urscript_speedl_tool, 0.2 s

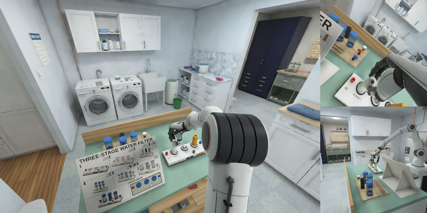R 105 643 658, -1 100 0, -45 -1 89, 28, tips 21 40 177, 34 89 178, 9 88 178, -15 61 80, -32 60 72. Base. Camera 1644, 0 48 88, 100 0 0

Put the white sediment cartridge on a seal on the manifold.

speedl(in_tool([0.001, -0.001, 0.037, 0.00, 0.00, 0.00]), a=5)
rq_move(231)
set_thumb([0.000, 0.000, 0.000])
set_index([0.000, 0.000, 0.000])
set_middle([0.000, 0.000, 0.000])
set_ring([0.000, 0.000, 0.000])
set_little([0.000, 0.000, 0.000])
set_base([0.000, 0.000, 0.00])
